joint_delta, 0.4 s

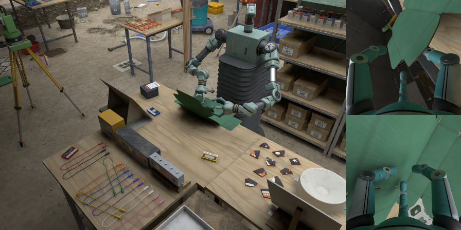R joints 31 33 -57 121 44 -81 83, 494 -62 809, 60 37 -71, 77 -1 64, 40, tips 0 -25 144, 26 15 147, -26 15 147. L joints 46 32 -28 66 139 -80 -52, 634 161 967, 29 -94 -18, -4 18 -98, 82, tips 0 50 147, 42 -24 147, -42 -24 147. Torso joints 362. Base. Camera 1852 1063 2030, -55 -58 -60, -70 71 -4

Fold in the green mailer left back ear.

R492502494490492508492527t500461504i500500500m500500500 L468581459634611408555497t500496499i500500500m500500500 T498 B500500500
